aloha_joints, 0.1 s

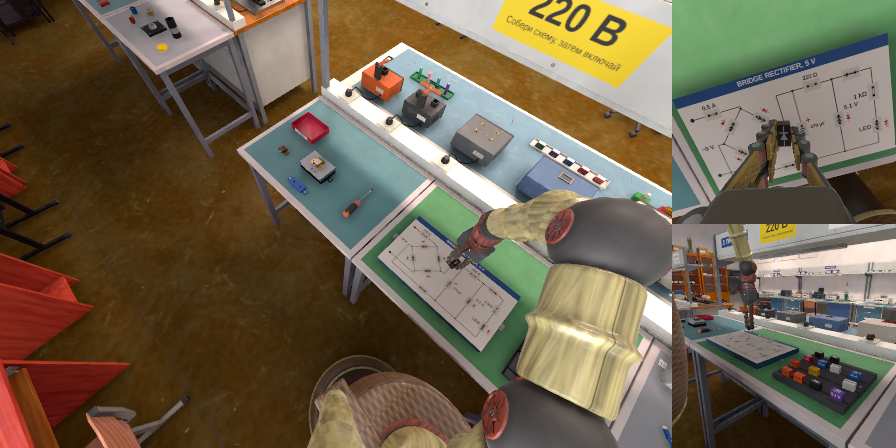R joints -29 37 29 87 -1 28 34, 542 278 120, -1 -1 -100, -8 -100 1, 19. Torso joints 383. Base. Camera 15 248 1054, 26 37 -89, 82 -57 0
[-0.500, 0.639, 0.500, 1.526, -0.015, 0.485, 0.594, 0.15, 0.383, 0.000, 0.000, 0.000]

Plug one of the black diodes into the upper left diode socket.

[-0.571, 0.678, 0.478, 1.469, -0.003, 0.520, 0.828, 0.00, 0.383, 0.000, 0.000, 0.000]
